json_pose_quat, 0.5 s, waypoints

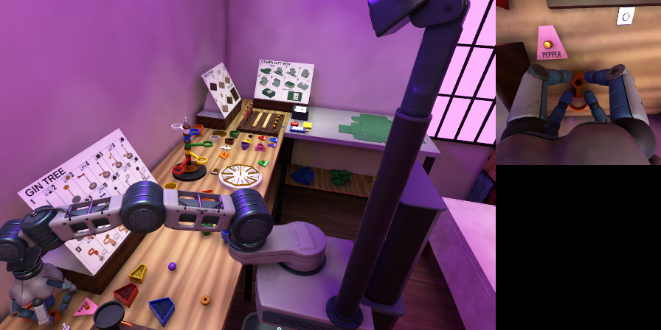R 701 293 41, 0 0 -100, 74 68 0, 38, tips 0 -29 156, 28 0 156, 0 28 156, -27 0 156. Base. Camera 111 650 802, 16 -84 -51, -98 -21 4
{"arm": {"position": [0.701, 0.293, 0.041], "rotation": [0.001, -0.402, -0.916, 0.000], "gripper": 0.038, "thumb": [0.000, -0.029, 0.156], "index": [0.028, 0.000, 0.156], "middle": [0.000, 0.028, 0.156], "ring": [-0.027, 0.000, 0.156]}, "base": [0.000, 0.000, 0.000]}

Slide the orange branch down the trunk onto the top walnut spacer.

{"arm": {"position": [0.701, 0.293, 0.020], "rotation": [0.000, -0.402, -0.916, -0.001], "gripper": 0.046, "thumb": [0.000, -0.032, 0.157], "index": [0.033, 0.000, 0.158], "middle": [0.000, 0.032, 0.158], "ring": [-0.032, 0.000, 0.158]}}
